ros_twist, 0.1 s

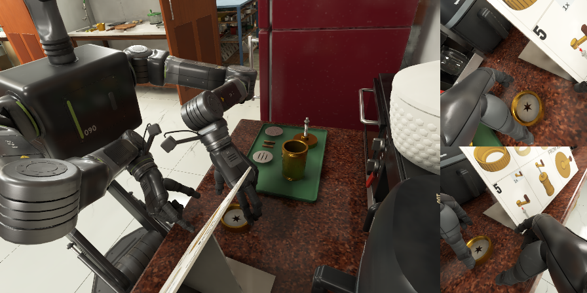R 411 -50 39, 66 36 -65, 48 -88 0, 59, tips 15 -4 125, 15 97 126, 6 44 74, -10 40 66, -21 39 60. L 499 -1 56, 0 0 -100, -94 34 0, 96, tips 16 12 123, 22 -105 124, 6 -102 126, -10 -40 66, -21 -39 59. Base. Camera 736 -359 513, -48 67 -57, 85 52 -10

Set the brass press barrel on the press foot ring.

right_twist: {linear: {x: 0.000, y: 0.000, z: 0.000}, angular: {x: 0.00, y: 0.00, z: 0.00}}
right_gripper: {position: 0.060}
right_thumb: {thumb_x: 0.000, thumb_y: 0.000, thumb_z: 0.000}
right_index: {index_x: 0.000, index_y: 0.000, index_z: 0.000}
right_middle: {middle_x: 0.000, middle_y: 0.000, middle_z: 0.000}
right_ring: {ring_x: 0.000, ring_y: 0.000, ring_z: 0.000}
right_little: {little_x: 0.000, little_y: 0.000, little_z: 0.000}
left_twist: {linear: {x: 0.000, y: 0.000, z: 0.000}, angular: {x: 0.00, y: 0.00, z: 0.00}}
left_gripper: {position: 0.096}
left_thumb: {thumb_x: 0.000, thumb_y: 0.000, thumb_z: 0.000}
left_index: {index_x: 0.000, index_y: 0.000, index_z: 0.000}
left_middle: {middle_x: 0.000, middle_y: 0.000, middle_z: 0.000}
left_ring: {ring_x: 0.000, ring_y: 0.000, ring_z: 0.000}
left_little: {little_x: 0.000, little_y: 0.000, little_z: 0.000}
cmd_vel: {linear: {x: 0.000, y: 0.000}, angular: {z: 0.00}}
